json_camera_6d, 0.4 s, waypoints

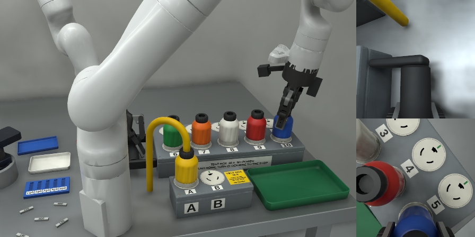R 265 -6 950, -15 84 52, 46 -41 79, 47. L -115 84 967, 44 87 20, -90 44 8, 29. Camera 557, 0 -89 -46
{"right": {"position": [0.265, -0.006, 0.950], "rotation": [-0.875, -0.361, 0.321, 0.458, -0.410, 0.789], "gripper": 0.047}, "left": {"position": [-0.115, 0.084, 0.967], "rotation": [0.021, 0.212, -0.977, -0.897, 0.435, 0.076], "gripper": 0.029}}

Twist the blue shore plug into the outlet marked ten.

{"right": {"position": [0.264, -0.001, 0.951], "rotation": [-0.717, -0.466, 0.519, 0.684, -0.329, 0.651], "gripper": 0.037}, "left": {"position": [-0.115, 0.082, 0.967], "rotation": [0.027, 0.212, -0.977, -0.898, 0.435, 0.070], "gripper": 0.000}}
